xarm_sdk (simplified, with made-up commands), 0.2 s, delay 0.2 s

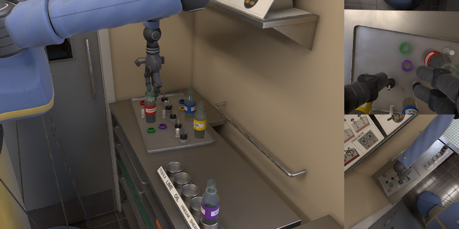R 611 25 235, 0 0 -100, 1 100 0, 38, tips 0 -31 177, 15 29 178, -15 29 178. Base. Camera 197 -1327 919, 30 81 -50, 94 -35 0
arm.set_servo_cartesian([611.5, 25.0, 234.8, -179.8, 0.2, 179.5])
arm.set_gripper_position(211)
arm.move_thumb(0.0, -30.9, 176.9)
arm.move_index(15.2, 29.4, 177.6)
arm.move_middle(-15.2, 29.3, 177.7)
base.move(0.0, 0.0, 0.0)

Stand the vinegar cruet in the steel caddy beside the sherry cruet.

arm.set_servo_cartesian([613.7, 108.7, 234.3, -180.1, 0.4, 179.5])
arm.set_gripper_position(210)
arm.move_index(15.2, 29.7, 177.5)
arm.move_middle(-15.2, 29.2, 177.7)
base.move(0.2, -0.1, 0.0)
